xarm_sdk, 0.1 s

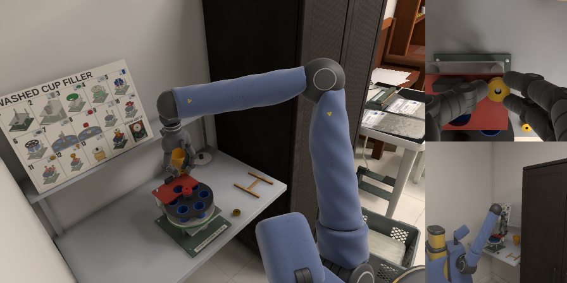R 657 -59 175, 0 0 -100, 7 -100 0, 16, tips 0 -21 176, 15 17 177, -15 19 177. Base. Camera -143 290 838, 71 -45 -54, -58 -81 -10
arm.set_servo_cartesian([657.4, -58.7, 174.5, -180.0, 0.0, 4.1])
arm.set_gripper_position(91)
arm.move_thumb(0.0, -20.6, 175.8)
arm.move_index(15.2, 17.1, 176.9)
arm.move_middle(-15.2, 19.3, 177.4)
base.move(0.0, 0.0, 0.0)

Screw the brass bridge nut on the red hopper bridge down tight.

arm.set_servo_cartesian([658.5, -59.7, 174.2, -180.4, 0.0, -21.4])
arm.set_gripper_position(7)
arm.move_thumb(0.0, -2.6, 168.4)
arm.move_index(15.2, 4.1, 172.4)
arm.move_middle(-15.2, 5.4, 172.6)
base.move(0.1, 0.0, 0.0)
